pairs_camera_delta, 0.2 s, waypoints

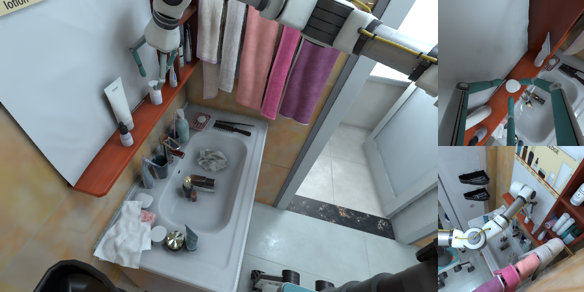R -196 -204 681, -38 39 84, 90 36 24, 46, tips 0 -29 200, 26 15 200, -25 15 200. Base. Camera 895, 6 -66 -75

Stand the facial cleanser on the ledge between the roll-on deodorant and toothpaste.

position x=+0 y=-4 z=-64 rotation rx=-1.7 ry=-8.8 rz=-8.7 grip=-20 thumb thumb_x=+0 thumb_y=+10 thumb_z=-2 index index_x=-12 index_y=-7 index_z=-3 middle middle_x=+11 middle_y=-6 middle_z=-3 | base forward=+0 left=+0 turn_left=+0.0
